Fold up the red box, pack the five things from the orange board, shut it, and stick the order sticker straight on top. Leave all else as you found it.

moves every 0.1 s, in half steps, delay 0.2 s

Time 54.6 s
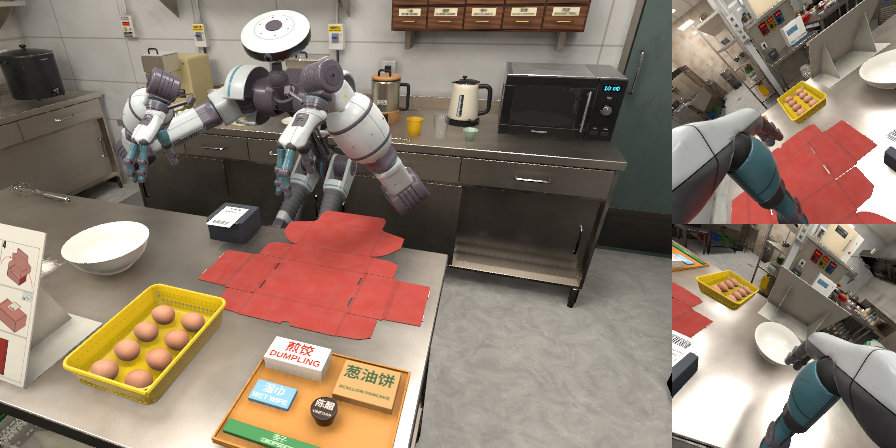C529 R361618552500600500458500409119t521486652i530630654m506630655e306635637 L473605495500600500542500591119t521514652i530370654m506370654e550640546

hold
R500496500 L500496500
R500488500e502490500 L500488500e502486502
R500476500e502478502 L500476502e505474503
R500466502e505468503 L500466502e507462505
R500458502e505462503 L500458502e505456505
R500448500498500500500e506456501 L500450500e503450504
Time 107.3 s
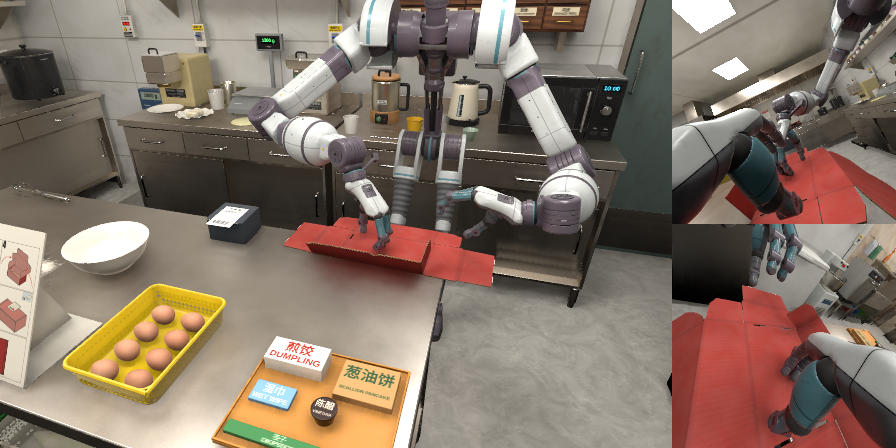C529 R523660515496600508551509414064t521515653i530601654m506600654e439603621 L581641503438571533569570482085t521494654i530389655m506389655e688632571

L519590525495502504500
L478596516498502501500
L451582517
L427550522
L424522526e468518505
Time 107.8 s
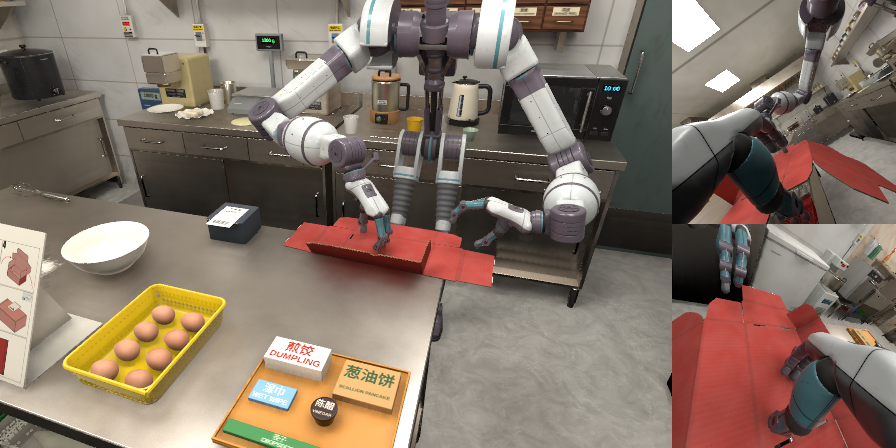C529 R523660515496600508551509414065t521515653i530601655m506601654e439603621 L591655513434570526565571474086t521495654i530388655m506388655e693636586

L449506517e484508501
L479502507
hold
hold
hold
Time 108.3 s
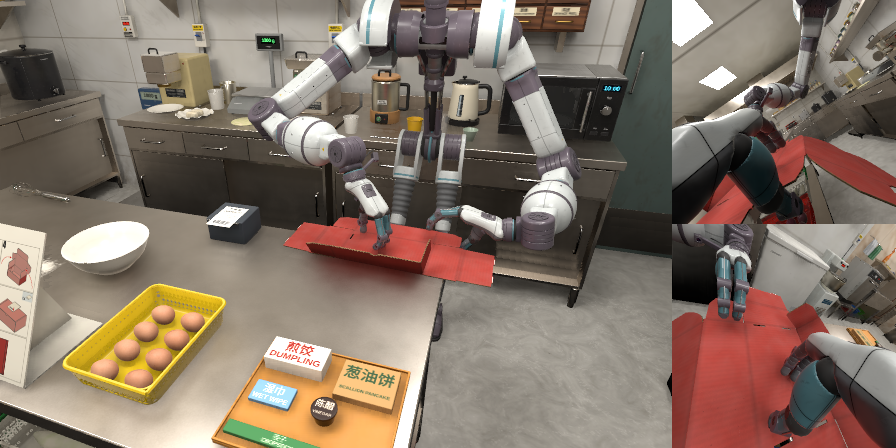C529 R523660515496600508551509414064t521515653i530601655m506601654e439603621 L576664518435571526566570474086t521495654i530388655m506388655e686640587

hold
hold
Ri499505500 L499500498
hold
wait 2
L496466501
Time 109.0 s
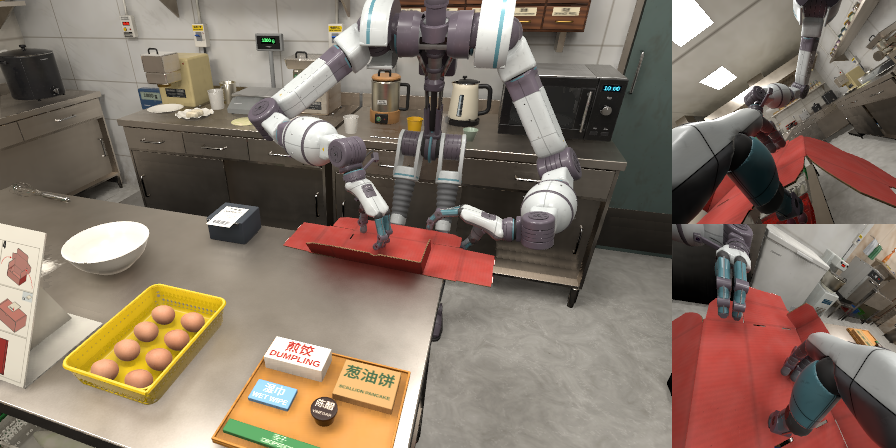C529 R523660515496600508551509414064t521515653i530600654m506601654e439603621 L576664518434571526566570474086t521495654i530388655m506388655e687640587

L491432505
L482412508
L472420512
L455430517
Ri499505501 L440446522
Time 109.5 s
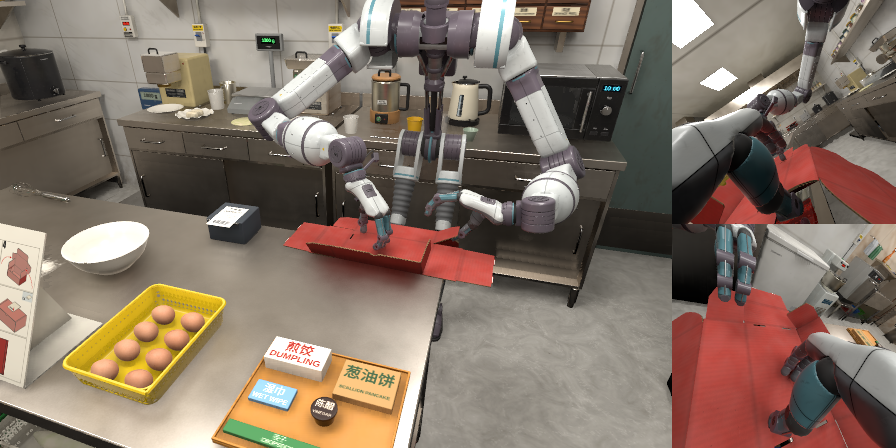C529 R523660515496600508551509414064t521515653i530600654m506601654e439603621 L574650520435571525566570474087t521496654i530388655m506388655e689639586

L427474527
L422502526t500499500
L424534519e456522500
L434552510t500498499
Ri500505501 L452564501
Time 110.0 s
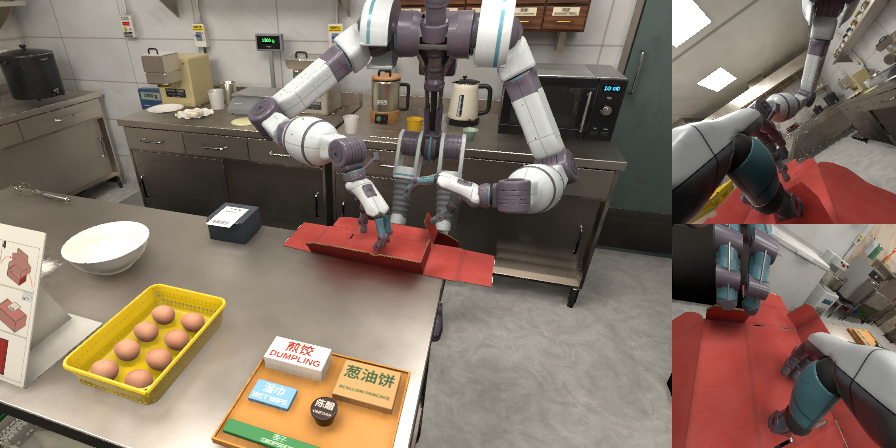C529 R523660515496600508551509414064t521515653i529600655m506601654e439603621 L558642527435571526566570473088t521497653i530388655m506388655e683641584

L470560498
L488540496
Ri500506500 L497514497t499502500
L512476498501500502500
L530442496t498505501
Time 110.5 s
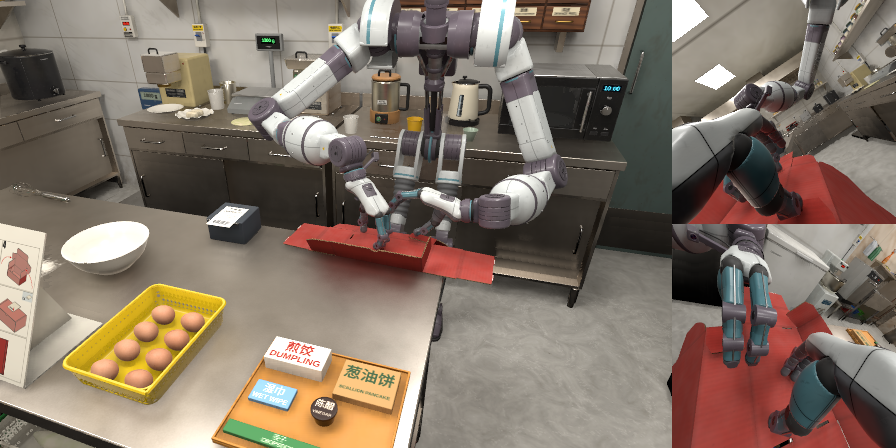C529 R523659515496600507551508414064t521515653i530600655m506600654e439603621 L549653527435571526566570474083t523492653i530388655m506388655e675645584

L554430490t499506501
L574438481
L586458473t500501500
L590474465t500499500
Rm500499500 L591486463
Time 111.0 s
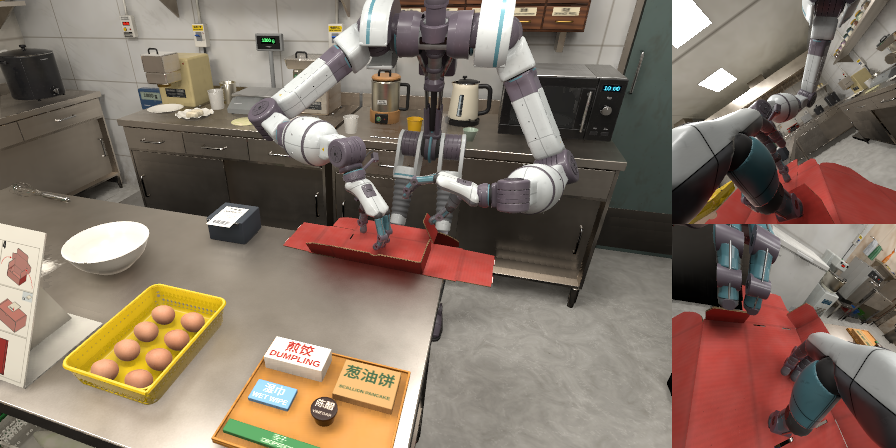C529 R523660515496600508551508414065t521515653i530601655m506601654e439603621 L561640525434571525566570474089t521497654i530388655m506388655e683641583

L590490459502498499500
L582500455502486499500e548476516
L572512452500472500500e546484537
L566520450500464500500
L565520448500462500500
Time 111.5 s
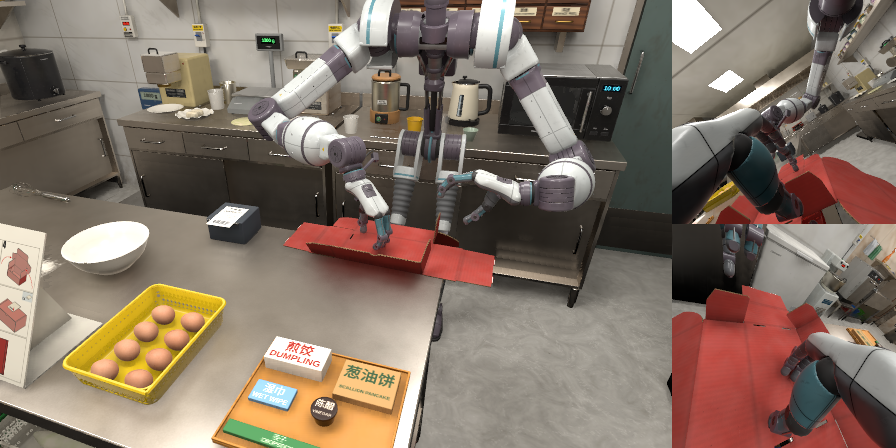C529 R523660515496600508551509414064t521515653i530600655m506600654e439603621 L583637516432571521567571478088t521497653i530388655m506388655e695634585

L563520449499462498500
L563522449499462498500
L561526450500462500500
L557534451500462500500
L541558459500468500500
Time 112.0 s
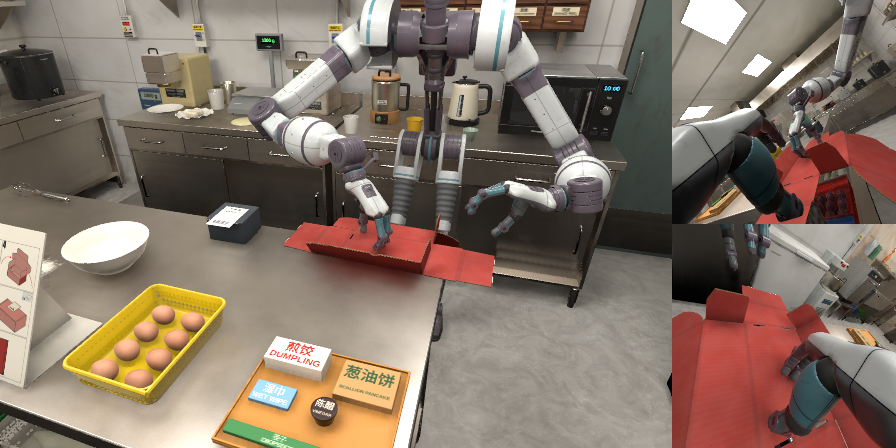C529 R523660515496600508551509414064t521515653i530601655m506600654e439603621 L600642502429571498571571501088t521496653i530388655m506388655e703633598

L519578468499476498500e478520535
L484584478499486498500t501499500e465526516
Rm500501500 L454572482e459526497
L428550482e453528480
L423528478e457522472
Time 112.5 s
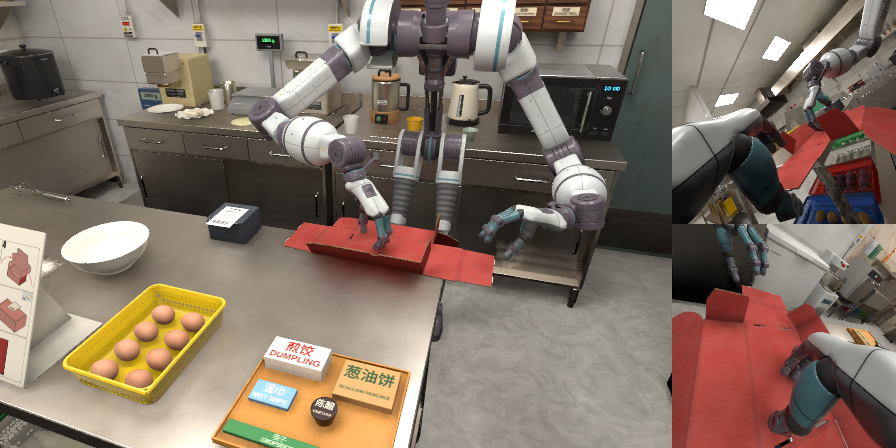C529 R523660515496600508551509414064t521515653i530601655m506600654e439603621 L605658493431571484569571516088t521496653i530388655m506388655e699638607

L448512484e474512479
Le489504493
hold
hold
L496464499
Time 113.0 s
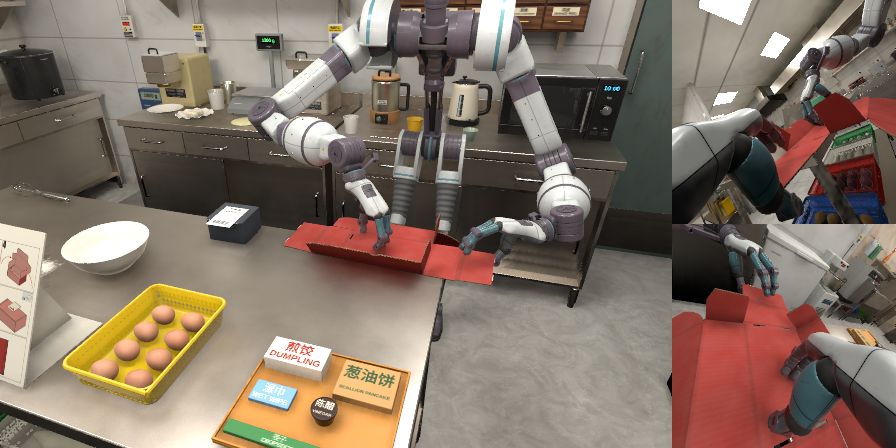C529 R523660515496600508551509414064t521515653i530601655m506601654e439603621 L593663490431571484569570516087t522496653i530388655m506388655e691642602

L491424499
Ri500505501 L487402500e534476482
L482406504e532476481
L473410509501500502500e525480479
L464414512
